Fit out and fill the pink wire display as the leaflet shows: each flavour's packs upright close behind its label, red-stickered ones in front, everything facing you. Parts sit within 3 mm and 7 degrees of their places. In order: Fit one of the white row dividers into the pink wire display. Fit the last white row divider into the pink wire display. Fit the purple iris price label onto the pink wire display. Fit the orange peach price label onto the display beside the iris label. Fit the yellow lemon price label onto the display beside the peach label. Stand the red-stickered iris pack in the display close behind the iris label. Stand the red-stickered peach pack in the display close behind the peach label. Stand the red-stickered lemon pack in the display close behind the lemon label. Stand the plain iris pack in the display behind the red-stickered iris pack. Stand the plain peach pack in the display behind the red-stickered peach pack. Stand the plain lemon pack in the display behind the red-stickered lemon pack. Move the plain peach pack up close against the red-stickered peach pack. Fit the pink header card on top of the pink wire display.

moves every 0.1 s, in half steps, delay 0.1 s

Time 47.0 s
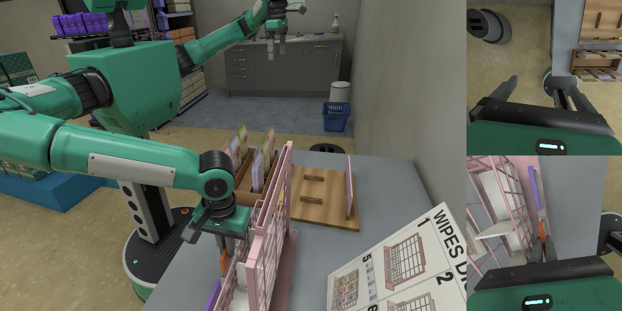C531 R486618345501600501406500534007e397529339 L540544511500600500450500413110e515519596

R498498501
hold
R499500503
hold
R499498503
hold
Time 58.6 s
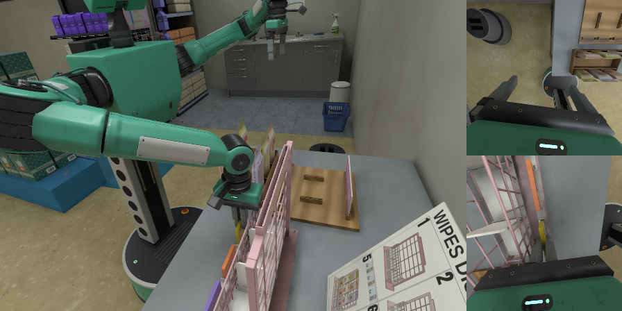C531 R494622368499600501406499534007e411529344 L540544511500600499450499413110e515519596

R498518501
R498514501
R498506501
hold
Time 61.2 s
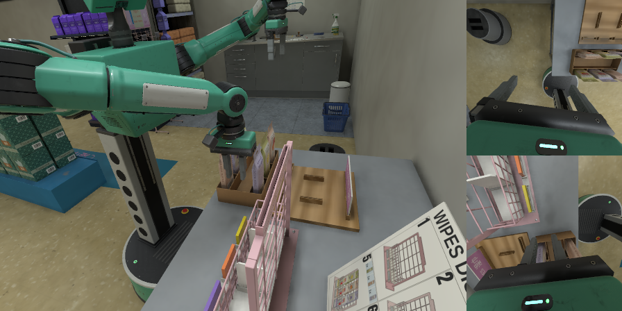C531 R492598393500600500406500534029e414514349 L540544511500600500451500413110e515519596

R494466598
R495468600502500499505e546472541
R496470602
R496472602
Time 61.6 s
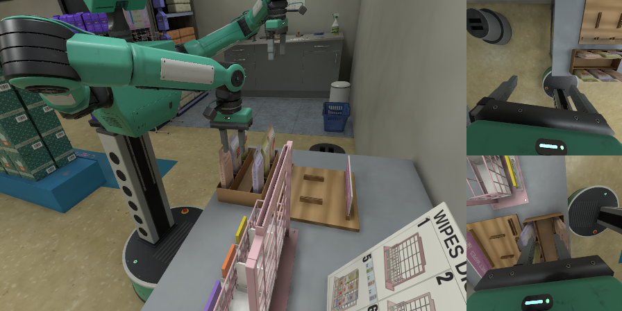C531 R492590415500600500406500534039e423507357 L540544511500600500450500413110e515519596

R498476601
R498482601499500498500
R497490589e548482556
R496498571e538488547
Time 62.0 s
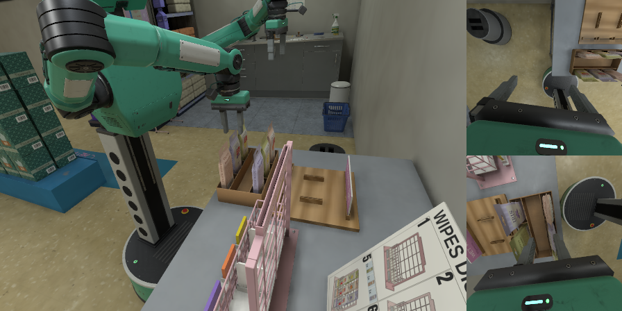C531 R491585437500600500406500534039e434502368 L540544511500600500450499413110e515519596

R495506544
R495512519
R497510503
hold
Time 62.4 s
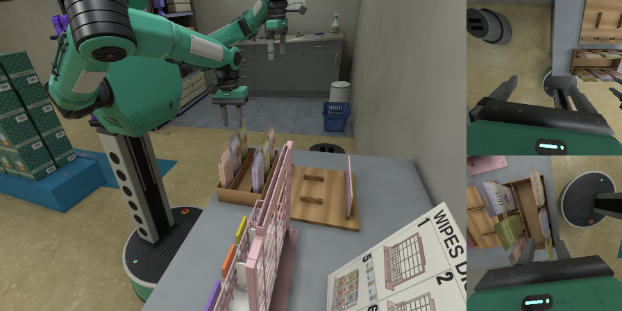C531 R491586448500600499406500534039e439501375 L540544511500600499450499413110e515519596

hold
hold
hold
hold
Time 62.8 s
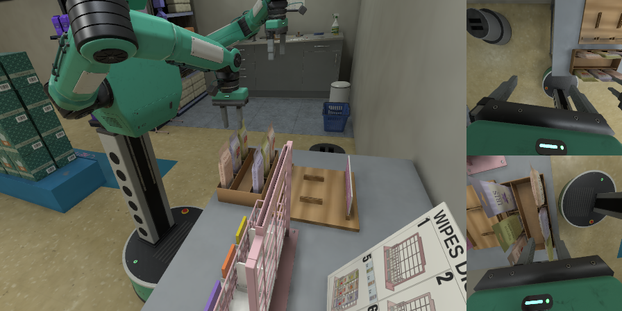C531 R491587448500600500406500534039e440501375 L540544511500600499450499413110e515519596

hold
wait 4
R493512494
R490528491500500500497
R490550491
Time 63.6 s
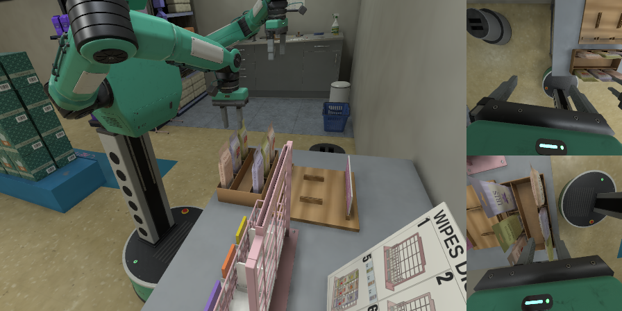C531 R491588447500600500406500534039e440502375 L540544511500600499450499413110e515519596

R492568492503498501497
R496580495
R497578499500500500497e524536505
R497560499
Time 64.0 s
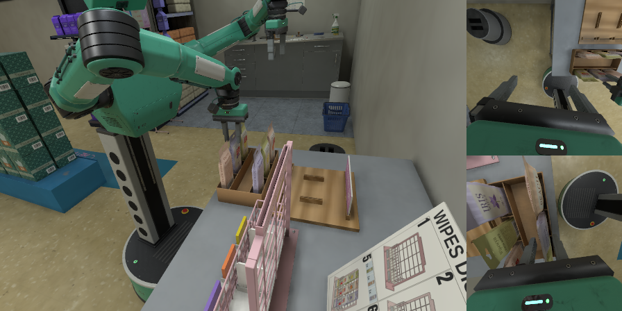C531 R490602446499600501406499533033e443509373 L540544511500600499450499413110e515519596

R498536501
R497516499
hold
hold
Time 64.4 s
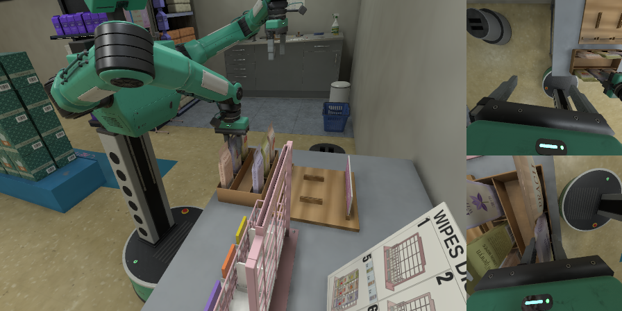C531 R490611446499600500406499534030e446513375 L540544511500600499451499413110e515519596

R496498500500500500497
hold
R498498501499500498497
hold
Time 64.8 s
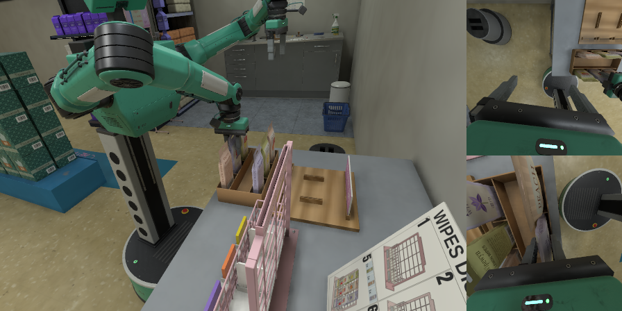C531 R489612446499600500406499534027e446513374 L540544511500600499450499413110e515519596

R497498499500500500497
hold
R497498499500500500497
hold
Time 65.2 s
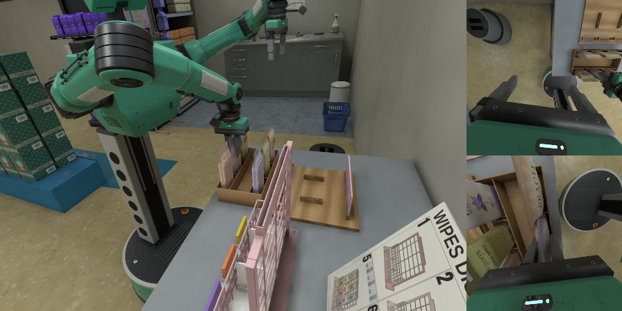C531 R490611446499600500406500534023e446513375 L540544511500600499450499413110e515519596

R497498499500500500497
hold
R497500499502500499497
hold
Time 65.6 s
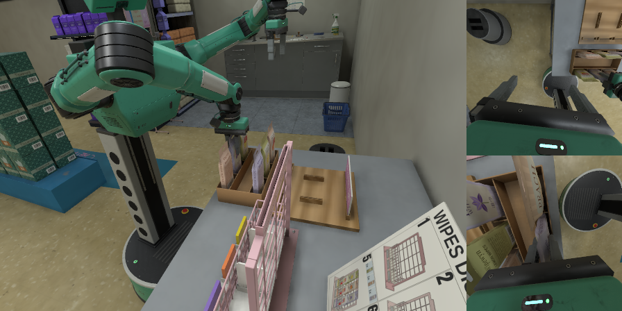C531 R490611446499600500406499534019e446513375 L540544511500600499450499413110e515519596

hold
hold
R498498501500500500497
hold
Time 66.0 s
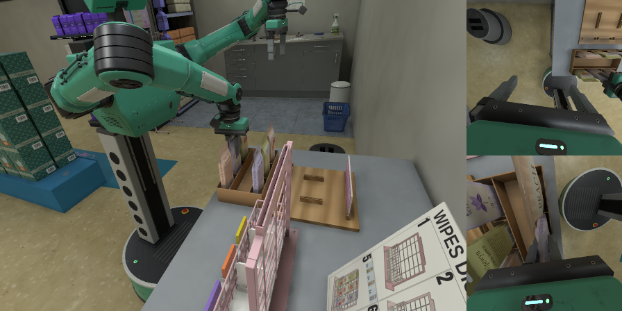C531 R490612446500600501406499534017e446514374 L540544511500600499450499413110e515519596

hold
hold
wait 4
R496484500
R496466500
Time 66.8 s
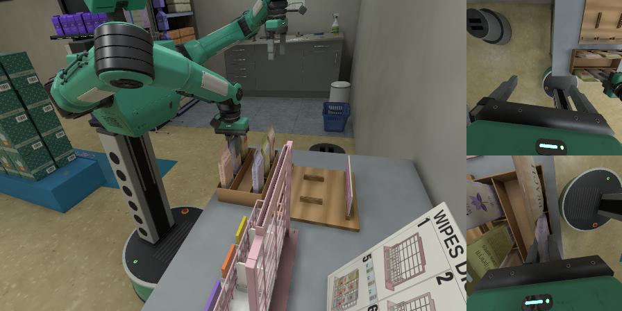C531 R490612446499600501406499534017e446514374 L540544511500600499450499413110e515519596

R497440499
R497414499
R493396503500504500500e471446499
R485390506500510500500
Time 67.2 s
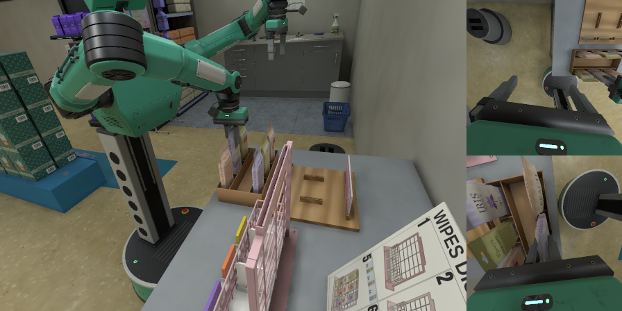C531 R490600446500600501406499534017e442508373 L540544511500600499450499413110e515519596

R472390506500522500500
R457396501500536500500
R452408486500546500500e439442489
R454422468501552502500e431450482
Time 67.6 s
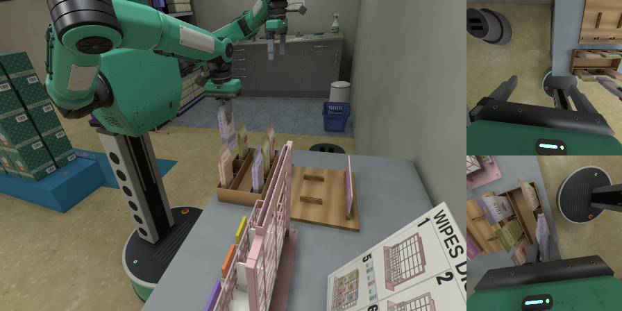C531 R484577447500600500412500548017e433495373 L540544511500600499451499413110e515519596

R458436448503556501500e426464471
R465446434503556501500e424476465
R472456425501554502500e426486464
R477464421501554502500e429492467
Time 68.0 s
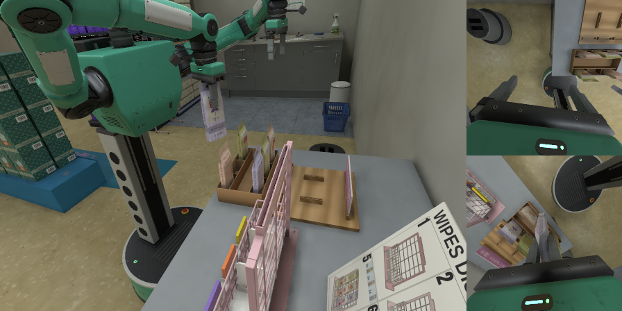C531 R476563437499600502439498579017e416486367 L540544511500600499450499413110e515519596

R482470418501556502500e432496468
R487474414502556499500e435500471
R491478413502556499500
R493480412501554502500
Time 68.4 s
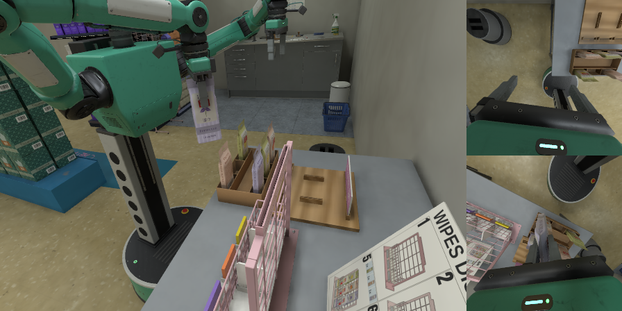C531 R473556419500600503476497597017e401485360 L540544511500600499451499413110e515519596

R496484410501556502500
R501486410500556500500
R502488412500554500500e462504488
R502490412500554500500e468504492
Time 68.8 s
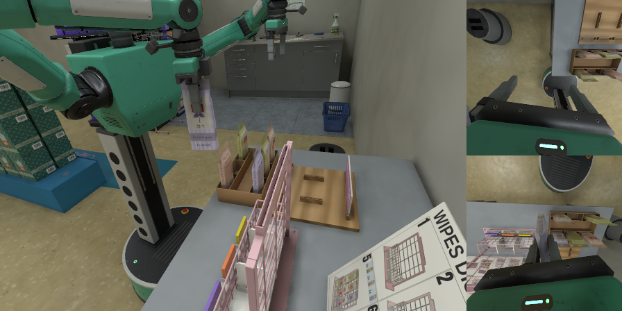C531 R473553400500600504517496598016e389487355 L540544511500600499450499413110e515519596

R503492411500556500500e476510489
R507492410499556498500e484528478
R510496411499554498500e489534474
R509500409502554499500e493540475
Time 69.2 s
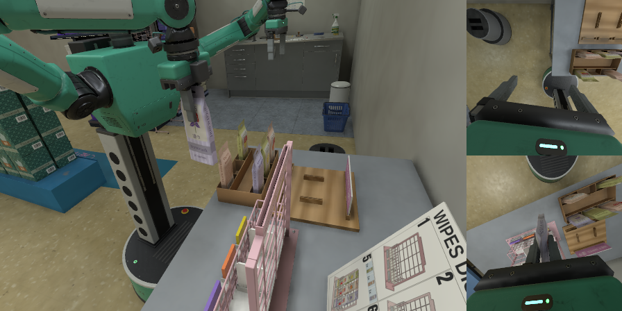C531 R474551383501600504551496586016e383490352 L540544511500600499450499413110e515519596

R510500411502556499500e497532482
R510502413499556498500e502522488
R513502414499554498500e507526486
R513506414499554498500e512526486
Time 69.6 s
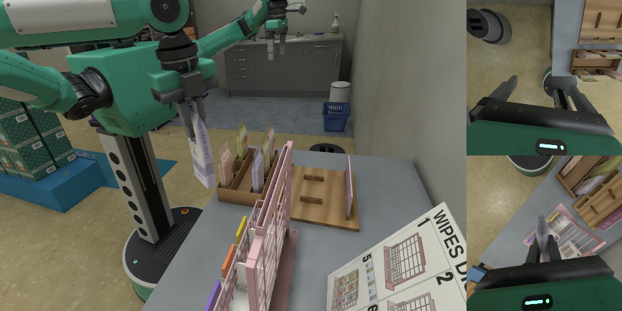C531 R477551361504600504585494553016e381496347 L540544511500600500450500413110e515519596

R515512413499556498500
R518516414499556498500
R518520416499556498500e527528491
R517526417499554498500e530532489
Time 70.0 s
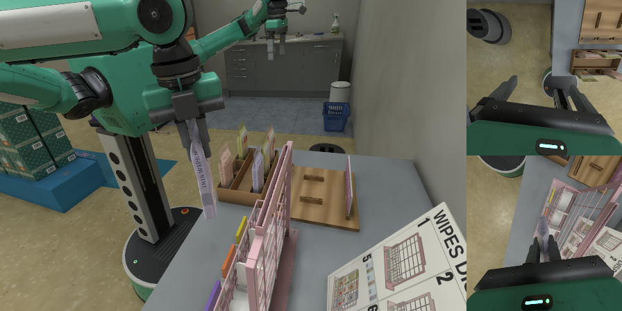C531 R480553345506600502598494519016e383501345 L540544511500600500450500413110e515519596

R518540414499552498500
R520554420499546498500
R517568438497534499500
R512574458497522499500e528546488
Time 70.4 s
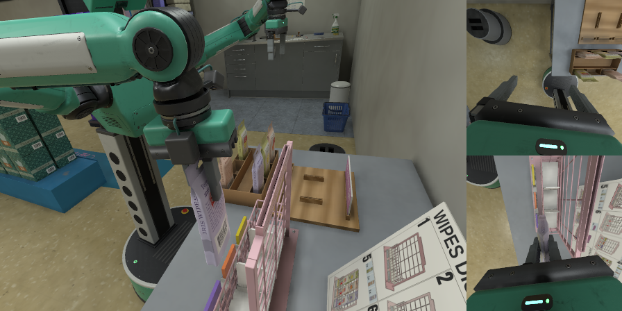C531 R486563324507600500597493476016e389507343 L540544511500600500450500413110e515519596

R505560481499510498500e516544487
R499540494
R498516501
R497502503498500501500
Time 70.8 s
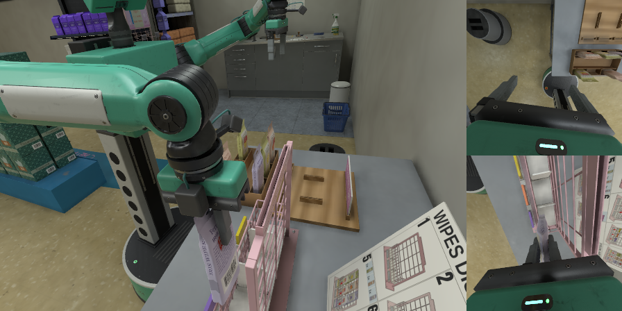C531 R488575318507600499594493466016e392514341 L540544511500600500450500413110e515519596

hold
R499498503500500500500
hold
hold
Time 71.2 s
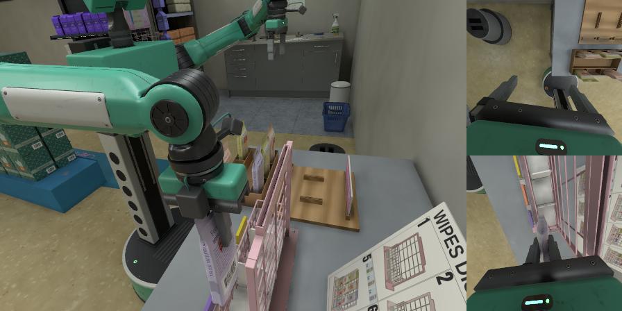C531 R488576318507600498594493466016e392515341 L540544511500600499450500413110e515519596

hold
R497496503
hold
hold
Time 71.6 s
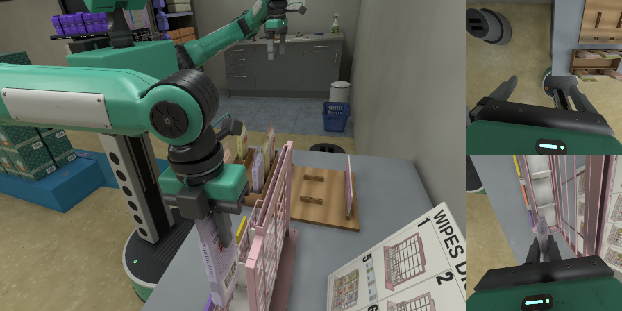C531 R488577318507600498594493466016e392515341 L540544511500600500450500413110e515519596

hold
hold
hold
hold
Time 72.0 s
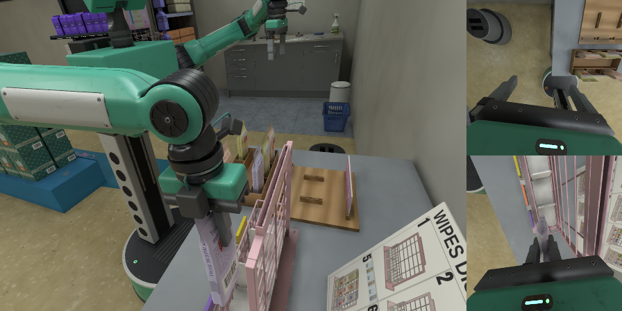C531 R487576319507600498594493466016e392515341 L540544511500600500450500413110e515519596

hold
hold
hold
hold
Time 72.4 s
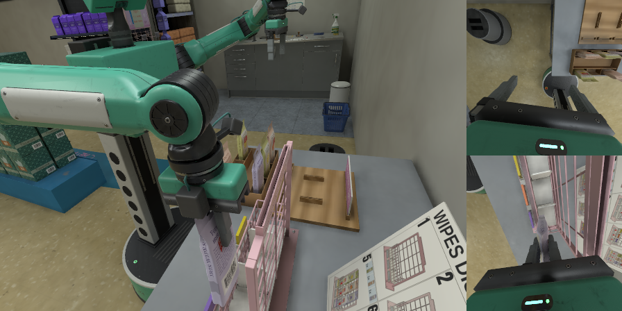C531 R487576319507600498594493466016e392515341 L540544511500600500450500413110e515519596

hold
hold
hold
hold
